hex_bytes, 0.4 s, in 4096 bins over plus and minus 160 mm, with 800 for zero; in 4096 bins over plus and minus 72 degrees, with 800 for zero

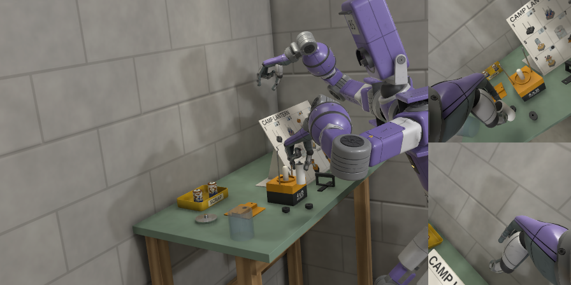R 181 263 1987, -32 94 12, -88 -34 33, 28, tips 16 17 124, 15 77 126, 6 44 74, -10 40 66. L 228 479 1562, 0 100 0, 80 0 -60, 13, tips 15 -28 124, 15 -67 125, 6 -45 63, -10 -43 56. Base. Camera 643, -2 23 97, 99 11 0

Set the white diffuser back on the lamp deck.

800800800800800800B55800800800800800800800800800800800800B6372862F800800800FFF7FD7C47F180A8377F38008007F4800800800800800800
